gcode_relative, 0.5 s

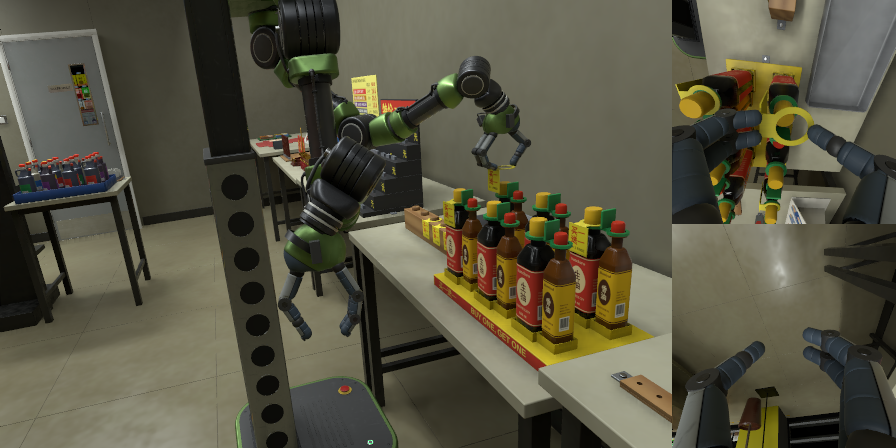R -40 -640 196, -3 -21 -98, 99 -17 1, 42, tips 0 -30 145, 12 29 147, -12 29 146. L 524 -252 296, 1 0 -100, 100 0 1, 44, tips 0 32 130, 12 -29 130, -12 -29 130. Base. Camera -157 -1247 536, 23 93 -29, 96 -27 -10

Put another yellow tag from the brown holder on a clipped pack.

T1 G91 G1 X0.0 Y-0.5 Z-0.3 A0.0 B0.0 C0.0 S41.8
T2 G91 G1 X-8.3 Y-5.6 Z-13.0 A0.1 B0.1 C-1.1 S29.3
